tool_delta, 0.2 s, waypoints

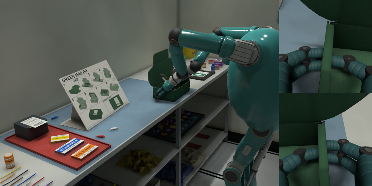R 204 679 2015, -58 65 49, 57 -10 82, 4, tips 0 -17 129, 12 5 131, -12 4 132. L 84 685 1814, -64 69 34, 48 1 88, 5, tips 0 14 128, 12 -8 130, -12 -9 130. Base. Camera 709, -1 34 94, 100 4 0

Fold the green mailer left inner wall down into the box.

R496501503500498499496t500515491i500485490m500484489 L492498507500500502495t500494497i500507497m500508497 B499500500
